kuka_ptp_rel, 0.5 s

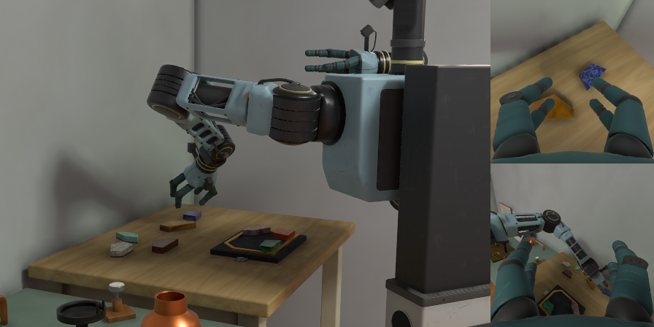R joints 33 -10 -11 143 62 -95 74, 334 32 427, 22 97 -7, 95 -20 23, 112, tips 19 -66 131, 19 66 131, -19 66 131, -19 -66 131. L joints 101 38 -125 91 -130 48 -4, 651 234 77, 66 11 -74, 16 -99 -1, 55, tips 19 36 132, 19 -36 131, -19 -36 131, -19 36 131. Torso joints 712. Base. Camera -1039 833 464, 90 -41 -16, -41 -91 1

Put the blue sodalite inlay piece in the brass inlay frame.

R: PTP_REL {A1 -0.22, A2 0.04, A3 -0.09, A4 0.09, A5 -0.05, A6 0.08, A7 -0.11}
L: PTP_REL {A1 -14.55, A2 -5.66, A3 16.14, A4 -28.38, A5 54.10, A6 -11.68, A7 -87.01}
SET_torso({t1 0.8})
